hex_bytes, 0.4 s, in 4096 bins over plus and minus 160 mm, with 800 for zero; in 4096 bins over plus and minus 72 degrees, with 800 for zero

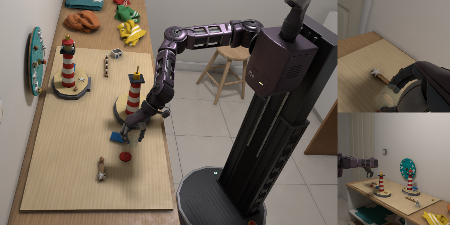R 26 897 889, 6 97 -25, -97 0 -26, 30, tips 12 18 104, 20 60 105, 6 61 105, -8 35 47, -18 35 43. Base. Camera 1032, 11 64 76, 99 -17 0

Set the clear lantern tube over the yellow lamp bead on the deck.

51676041F82680875BCD4800800800800800800800800800800800800800800800800800800
